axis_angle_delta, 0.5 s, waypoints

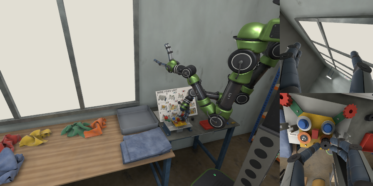R 432 145 137, 0 -1 -100, -9 -100 1, 24, tips 0 -24 144, 12 18 146, -12 17 146. L 561 326 689, 77 16 62, 60 13 -79, 126, tips 0 75 145, 12 -74 147, -12 -74 147. Base. Camera -219 1068 924, 72 -52 -45, -58 -81 -1

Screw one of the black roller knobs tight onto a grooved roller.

right position: 0.0 0.1 0.1; rotation: 0.01 0.01 1.00 56.7; gripper: 0.6; thumb: 0.0 1.3 -0.3; index: 0.0 -1.0 -0.2; middle: 0.0 -1.0 -0.3
left position: 0.0 0.1 0.0; rotation: 0.98 -0.20 -0.05 0.3; index: 0.0 0.0 0.0; middle: 0.0 0.0 0.0
base: 0.0 0.0 0.0
